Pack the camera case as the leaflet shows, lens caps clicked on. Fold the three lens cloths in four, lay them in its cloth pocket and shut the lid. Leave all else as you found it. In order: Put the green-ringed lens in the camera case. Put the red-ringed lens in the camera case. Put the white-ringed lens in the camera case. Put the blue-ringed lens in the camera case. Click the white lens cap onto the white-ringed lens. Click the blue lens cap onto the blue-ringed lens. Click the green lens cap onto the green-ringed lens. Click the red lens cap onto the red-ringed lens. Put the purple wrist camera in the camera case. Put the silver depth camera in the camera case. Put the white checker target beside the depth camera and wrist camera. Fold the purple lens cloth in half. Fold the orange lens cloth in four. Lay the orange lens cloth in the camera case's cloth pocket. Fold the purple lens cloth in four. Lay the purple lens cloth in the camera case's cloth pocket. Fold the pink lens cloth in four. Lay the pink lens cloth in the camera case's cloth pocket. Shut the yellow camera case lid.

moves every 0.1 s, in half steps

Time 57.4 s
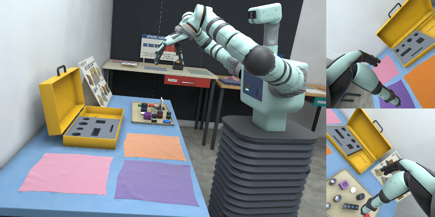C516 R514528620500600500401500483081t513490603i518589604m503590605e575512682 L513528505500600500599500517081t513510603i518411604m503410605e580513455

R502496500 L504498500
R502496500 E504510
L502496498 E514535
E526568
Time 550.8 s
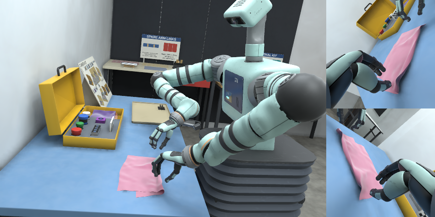C516 R511606488475595483428470438022t513522604i517557605m503557605e507556576 L515606434473595512582530451022t512478604i518443605m504443606e573521370

R495482507506468489500e488422531 L497482495496534487500
R495482507505472491500 L497482495497530490500
R495484505505476491500 L498484498497524492500
R497490504503480492500 L498490498497516494500
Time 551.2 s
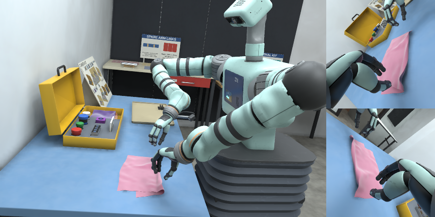C516 R510603489484597483440477424022t513522604i517557605m503557605e505542581 L515603432482597514572523434022t512478604i518443605m504443606e574515371

R497492504503486496500 L498492500499512496500
R499494504
hold
hold
hold
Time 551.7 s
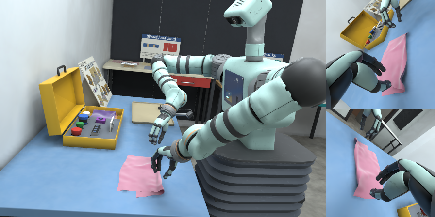C516 R509602490488598484446480418022t513522604i517557605m503557605e505539583 L514602432486598515567520429022t512478604i518443605m504443606e573514371

R502496500e504524513
Re515556524
Re521570527
Re525572524
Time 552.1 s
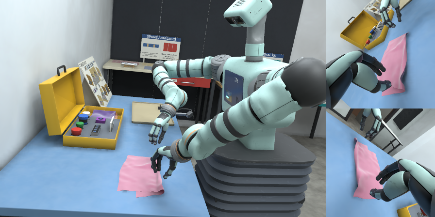C516 R509602489489598484446480418022t513522604i517557605m503557605e508549586 L514602432486598515567520429022t512478604i518443605m504443606e573514371

R500500500500498500500t500505500i500496500m500495500e522558515 L502498500498502500500t500495500i500505500m500506499
R497500494500496500500 L500498500498504500500
R492500487500494500500i500496500m500495500 L496500499498506498500t500495500i500505500m500506500
R489500480502490498500t500504500i500496500m500495500 L494500499496508497500t500496500i500505500m500505500
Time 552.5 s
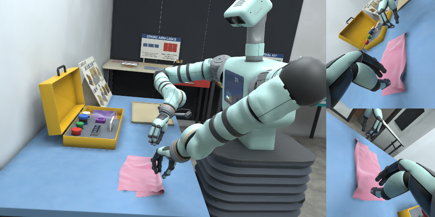C516 R508602488489598484448481417014t513526604i517553605m503552605e510555587 L514603432487598514565519427013t512474604i518448605m504449605e572514371

R483502475504486499500i501496500m500495500 L492502499496512497500t500496500i500505500m500505500
R478502469504484499500t500503500i501496500m500495500 L488502496494514497500t500496500i500505500m500505500
R477502464506482499500t500504500i500495500m500495500 L488502496494516497500t500496500i500505500m500505500
R475502464506480499500t500504500i500495500m500495500 L488504496494516497500t500496500i500506500m500505500
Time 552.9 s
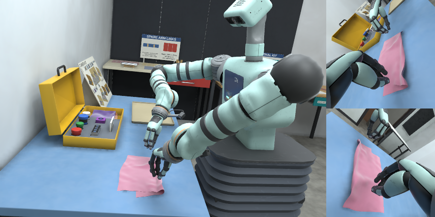C516 R504604482492599487457485411006t513529604i518549605m503547605e506550580 L511604431490599512559515421003t513470604i518453606m504454605e568514373

R475502462504480499500t500504500i500495500m500496500 L488504496494516497500t500496500
R477502464504482499500t500504500i500495500 L488502498494516497500t500495500
R477502464506482499500t500504500 L488504498494516497500t500498499i499503499
R475502464506480497500t500502499i500498499m500499499 L488504496492518497500t501494498i499505498m500502499
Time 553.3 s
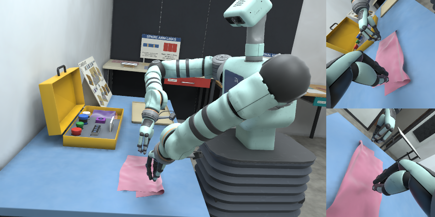C516 R497605472496600491472490404000t513534605i518544606m503542605e503544570 L508606430495600508547510412000t513466605i518457606m504458605e563514374

R475502464506482497500t501506498i499495498m500497499 L488504496492516497500t501494498
R475500464506482499500t501507498i499494498 L488504498494516497500t501496499i500503499m500501499
R477500464504482499500t500504499i500497499m500499500 L488504498494516497500
R477502464504482499500i500497499 L488502498494516497500
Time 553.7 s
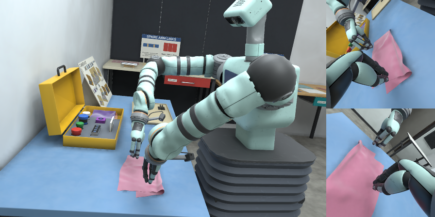C516 R491606464499600496486496401000t513535604i518543606m503541605e501539558 L505607429498600504535505407000t512465604i518458606m503459605e558515377

R477504465506480501500 L488504498494516497500
R476506466506480501500 L488508498494516497500
R480512469504484499500 L488514498494514499500
R485522474500486500500 L490520499496512499500
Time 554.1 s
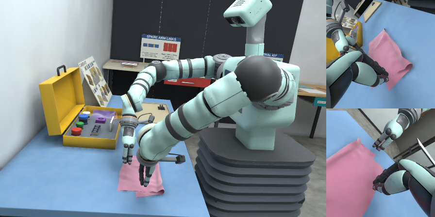C516 R486609456501600500501500400000t512535604i518543606m503541605e503544547 L502610428500600500524500403000t512465604i518458606m503459605e553517379

R489528480498488502500 L492522501500508500500
R492526487500490502500 L494522503500506500500
R493520491500492502500 L495518503500506500500
R495514493 L496512501
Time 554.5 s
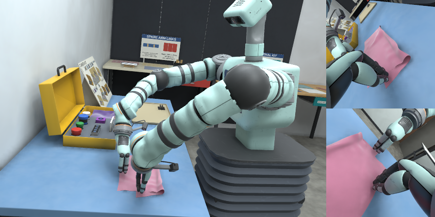C516 R483615452501600500509500400000t512535604i518543606m503541605e506552540 L500616427501600500518500402000t512465604i518458606m503459605e549521381

R499508496500498500500 L498504502500502502500
R502502500500498500500 L502500502
hold
L502496502
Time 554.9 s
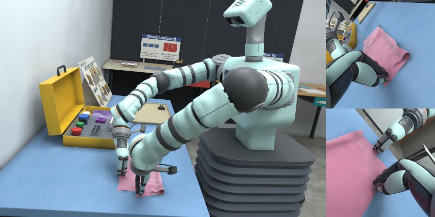C516 R483617451501600500510500401000t512535604i518543606m503541605e507553538 L500617427500600500517500401000t512465604i518458606m503459605e548522381

hold
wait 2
R502498502 L502498502
R502500502
R504502503 L502500502
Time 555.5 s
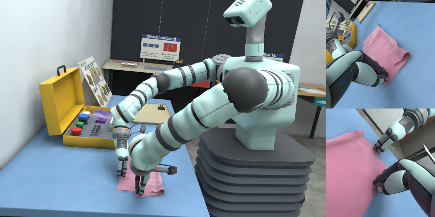C516 R482617451501600500510500401000t512535604i518543606m503541605e507553538 L500617427500600500517500401000t512465604i518458606m503459605e548523381

R504502503t501505498i499496498m500497499
R502502502t501510496i499492497m501496498 L502500502
R502502502t502513495i499491496m501495498
Lt501495499i499506498m500503500
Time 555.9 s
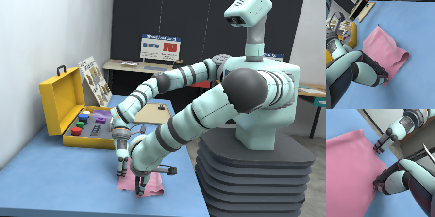C516 R482618451501600500510500401000t512537604i518542605m504539605e507554538 L500618427500600500517500401000t512465604i518458605m503459605e548523381

L502500502t501490497i499509497m500504499
Lt502488495i499510496m500505498
hold
Lt502488495i498509496m501504498
Lt502488496
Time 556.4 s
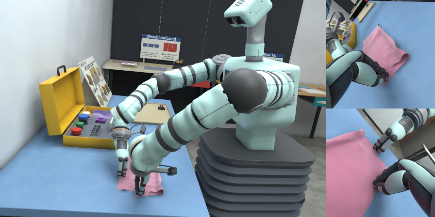C516 R482618451501600500510500401000t512537604i518542605m504539605e507554538 L500618428500600500517500401000t512464604i519460605m503461605e548523381

L498498502
L494500501
L492500501
L492500501
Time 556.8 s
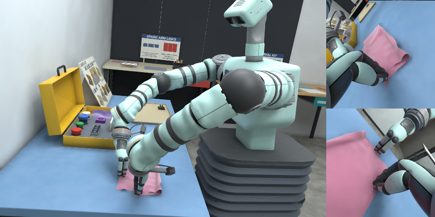C516 R482618451500600500510500401000t512537604i518542605m504539605e507554538 L498618428500600500517500401000t512463604i518459605m504461605e547524381

R502504502 L492502501
L492500501
R504502503 L492500501498500500500
L490502501m500504498
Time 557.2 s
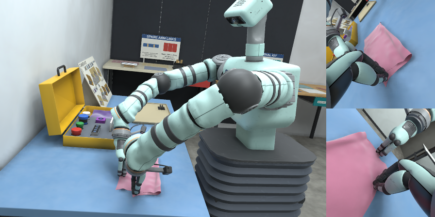C516 R483618451500600500510500401000t512537604i518541605m504538604e507554538 L496618428500600500517500401000t511463604i517459605m504461605e546524382

R501502504 L492502503
L492500501
R502502502 L492500501i499509496
L492502501
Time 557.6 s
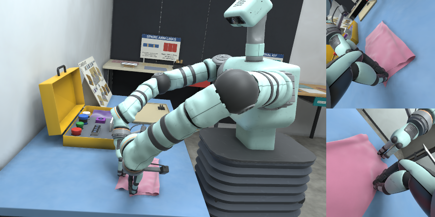C516 R483618451501600500510500401000t512537604i518542605m504538604e507554538 L495618428500600500517500401000t511463604i517460605m503462605e545524383

L492502501
L492500501
L494500501
hold
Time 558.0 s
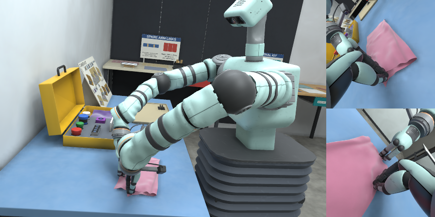C516 R483618451501600500510500401000t512537604i518542605m504538604e507554538 L493618428500600500517500401000t511463604i517460605m503462605e544525384

hold
hold
R503494505498500500500
R505492505496500499500
R507486507494500501500
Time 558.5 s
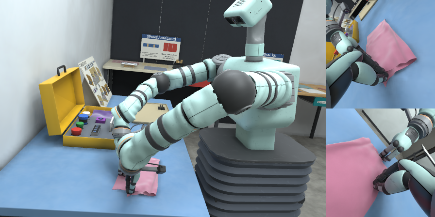C516 R483617451501600498510498401000t512538604i518542605m504538605e507554539 L493618428500600500517500401000t511463604i517460605m503462605e544525384

R511482508494500501500
R518482502489500505500
R525486495483498510500
R527490492480496511500
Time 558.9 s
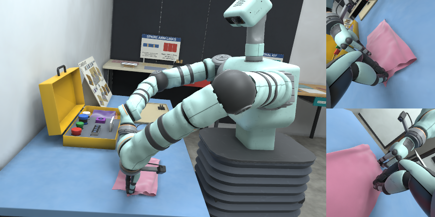C516 R487614451495599488512488401000t512538603i518542605m504538605e505553545 L493618428500600500517500401000t511463604i517460605m503462605e544525384

R532492490478496511500m500499498
R532494490478498513500t501507497i499493497m500500499
R532494490478498513500t500500499i500498499m499502500
R534494488478496513500
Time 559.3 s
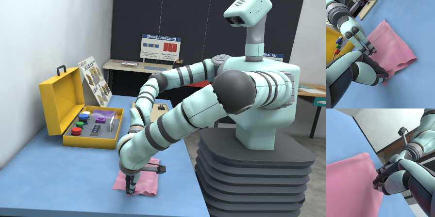C516 R493613447485595472516474405000t512537603i519543605m503540604e505556550 L493618428500600500517500401000t511463604i517460605m503462605e544525384

R534494488478496513500
R532496488478496513500i500498500
R530498488480498511500t500501500
R525502483487500508500
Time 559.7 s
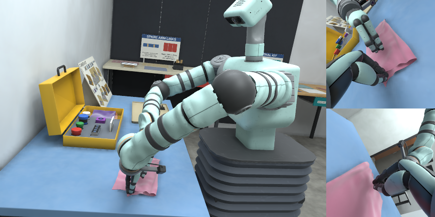C516 R499613444478588458520462410000t512536603i519543606m503540604e509566554 L493618428500600500517500401000t511463604i517460605m503462605e544525384

R517506476
R512510473i499498499
R510510473i499498499
R509508477
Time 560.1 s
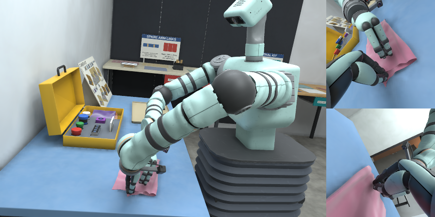C516 R501615437477587457521461410000t512536603i518543606m503540604e512570549 L493618428500600500517500401000t511462604i517460605m503462605e544525384

R506506483
R506504489
R505502493t501503499i499496499m501498500
Rt501508497i499493497m501496499
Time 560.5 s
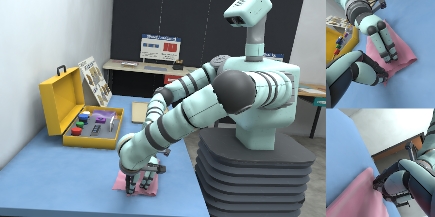C516 R502616434477587457521461410000t512536603i518543606m503540604e513571545 L493618428500600500517500401000t511462604i517460605m503462605e544525384

R502498500t501511495i499491496m501495498
Rt502512496i499491496
Rt502511496
R502496502
hold
R502498502
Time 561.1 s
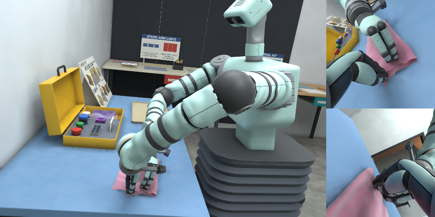C516 R502617434477587457521461410000t513538603i519542605m504539604e513571545 L493618428500600500517500401000t511462604i517460605m503462605e544525384

R502500502
hold
R502498502
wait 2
R504498501
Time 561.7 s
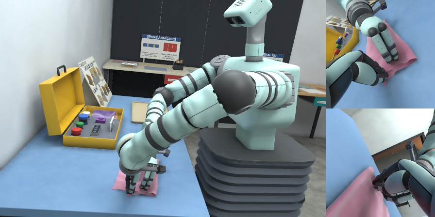C516 R502617434477587457521461410000t513538603i519542605m504539604e513571545 L493618428500600500517500401000t511462604i517460605m503462605e544525384

R508498503
R510498503
R509500505
R511500506
